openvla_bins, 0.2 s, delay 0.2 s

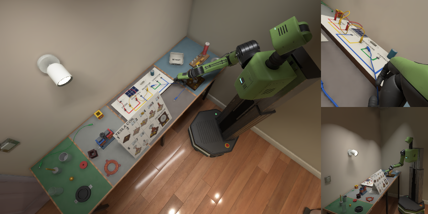R 159 -198 1419, -17 50 85, -94 -33 1, 13, tips 17 27 106, 17 67 108, 6 43 74, -10 40 66. Base. Camera 1238, 1 -44 -90

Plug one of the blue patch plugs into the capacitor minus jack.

100 126 124 115 128 145 36 128 128 128 128 128 128 128 128 128 128 128 128 128 128 128
